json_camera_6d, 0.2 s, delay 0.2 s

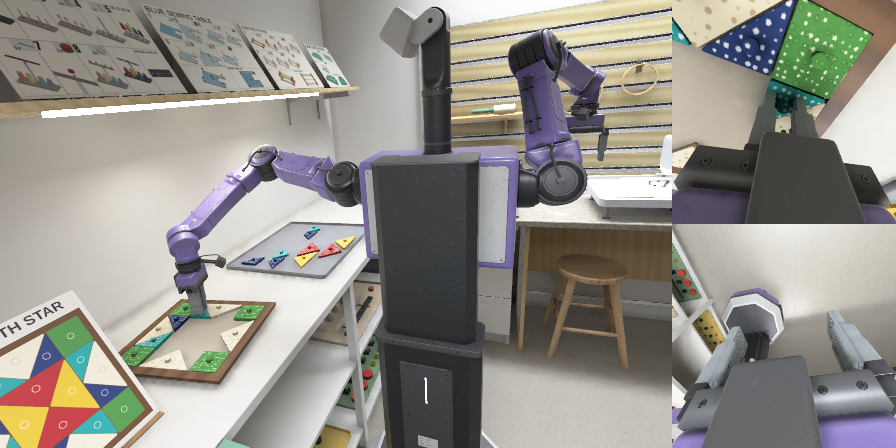R 730 -201 1113, 11 94 32, 91 3 -41, 94. L -398 244 1085, 11 94 32, 4 -32 95, 20. Base. Camera 564, -11 -94 -32
{"right": {"position": [0.730, -0.201, 1.113], "rotation": [0.396, -0.333, 0.856, 0.912, 0.035, -0.409], "gripper": 0.094}, "left": {"position": [-0.398, 0.244, 1.085], "rotation": [-0.993, 0.089, 0.072, 0.040, -0.321, 0.946], "gripper": 0.020}, "base": [0.000, 0.000, 0.000]}

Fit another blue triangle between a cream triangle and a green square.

{"right": {"position": [0.730, -0.201, 1.113], "rotation": [0.396, -0.333, 0.856, 0.912, 0.035, -0.408], "gripper": 0.094}, "left": {"position": [-0.399, 0.233, 1.082], "rotation": [-0.993, 0.089, 0.072, 0.040, -0.321, 0.946], "gripper": 0.032}, "base": [0.000, 0.000, 0.000]}
